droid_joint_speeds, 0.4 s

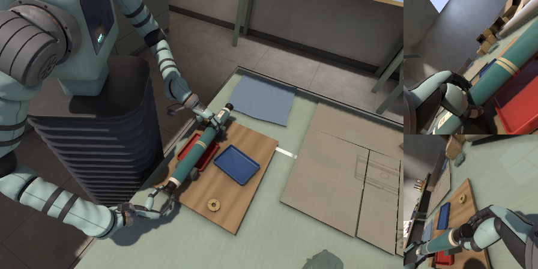R joints -34 19 8 96 123 -51 33, 245 -302 65, 49 87 0, 66 -37 -65, 28, tips 13 20 104, 18 60 105, 3 59 104. L joints 23 20 -67 96 -14 -53 80, 392 -42 71, 37 -20 -91, -79 45 -42, 39, tips 12 -13 104, 17 -64 105, 3 -65 105. Torso joints 329. Base. Camera 337 -618 753, 2 63 -78, 100 1 3

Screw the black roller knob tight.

[0.34, 1.27, -0.84, 0.07, 0.15, -0.07, 2.50, 0.84, -0.003, -0.017, 0.009, 0.002, 0.008, 0.003, -0.001, 0.002, 0.002, 0.00, 0.00, 0.00, 0.00, 0.00, 0.00, 0.00, 0.70, 0.000, 0.000, 0.000, 0.000, 0.000, 0.000, 0.000, 0.000, 0.000, 0.000, 0.000, 0.000, 0.000]
